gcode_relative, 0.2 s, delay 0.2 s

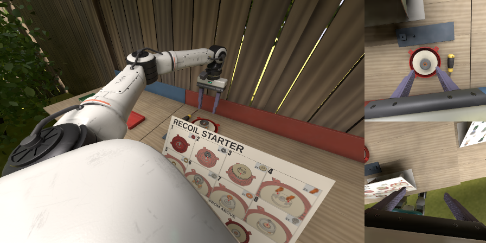R 418 -138 364, 0 0 -100, 0 -100 0, 128. L 550 436 160, -2 1 -100, -38 92 2, 70. Base. Head 54 39. Camera 120 69 519, 45 63 -63, 81 -59 0

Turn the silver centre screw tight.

T2 G91 G1 X0.2 Y0.1 Z2.1
